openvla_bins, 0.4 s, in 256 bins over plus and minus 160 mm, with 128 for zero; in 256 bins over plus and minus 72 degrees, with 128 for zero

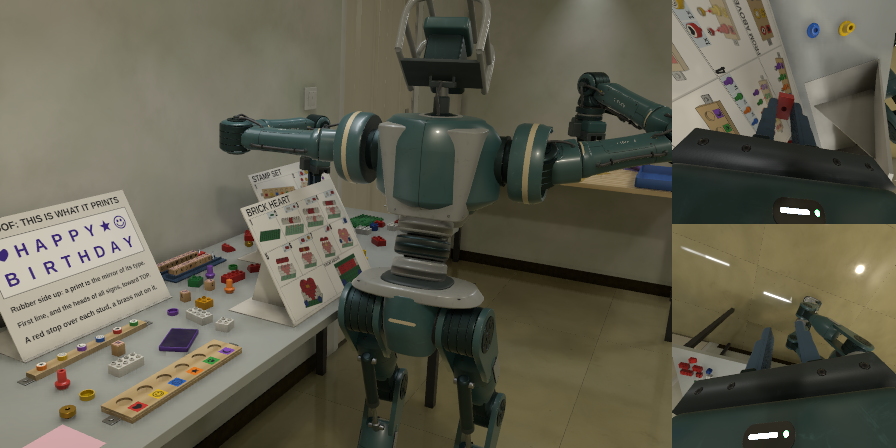R 646 -153 1676, -3 96 28, 6 28 -96, 31. L -68 -89 1936, -6 97 25, 47 25 -85, 19. Base. Camera 633, 2 -96 -27

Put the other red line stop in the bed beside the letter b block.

128 128 128 128 128 128 72 67 107 79 126 118 128 24 128 128 128
